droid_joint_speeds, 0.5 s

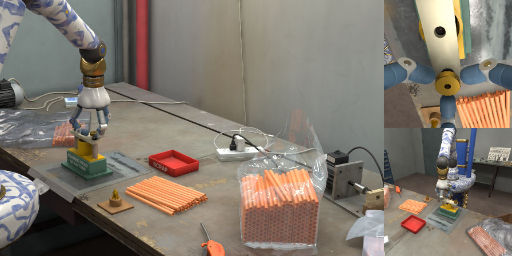R joints -20 27 -1 105 1 49 57, 483 152 125, -1 0 -100, 79 -62 -1, 30, tips 0 -24 132, 20 12 132, -20 12 132. Torso joints 479. Base. Camera -387 -1312 718, 61 72 -32, 77 -64 2

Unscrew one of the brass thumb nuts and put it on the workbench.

[-0.34, 0.02, -0.42, 0.00, 0.24, 0.01, 1.93, 0.78, 0.000, 0.000, 0.000, 0.000, 0.000, 0.000, 0.000, 0.000, 0.000, 0.000, 0.000, 0.000, 0.000]
